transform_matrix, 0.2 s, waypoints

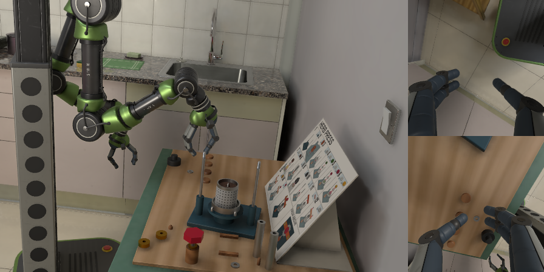R 402 -338 941, -3 -1 -100, -99 -10 3, 29, tips 0 -24 145, 12 22 147, -12 23 147. L 232 228 641, 24 1 -97, -97 -5 -25, 59, tips 0 39 145, 12 -37 146, -12 -37 146. Base. Camera 5 -1633 1500, 28 89 -35, 96 -27 9
right matrix: 0.099 -0.995 -0.030 0.402 -0.995 -0.099 -0.005 -0.338 0.002 0.031 -1.000 0.941; gripper: 0.029; thumb: 0.000 -0.024 0.145; index: 0.012 0.022 0.147; middle: -0.012 0.023 0.147
left matrix: 0.047 -0.968 0.245 0.232 -0.999 -0.045 0.014 0.228 -0.003 -0.245 -0.969 0.641; gripper: 0.059; thumb: 0.000 0.039 0.145; index: 0.012 -0.037 0.146; middle: -0.012 -0.037 0.146
base: 0.000 0.000 0.000

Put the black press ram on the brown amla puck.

right matrix: 0.230 -0.973 -0.028 0.369 -0.973 -0.230 -0.002 -0.235 -0.004 0.028 -1.000 0.921; gripper: 0.028; middle: -0.012 0.022 0.146
left matrix: 0.042 -0.970 0.240 0.232 -0.999 -0.041 0.008 0.228 0.002 -0.240 -0.971 0.640; gripper: 0.060; thumb: 0.000 0.040 0.146; index: 0.012 -0.038 0.147; middle: -0.012 -0.038 0.147
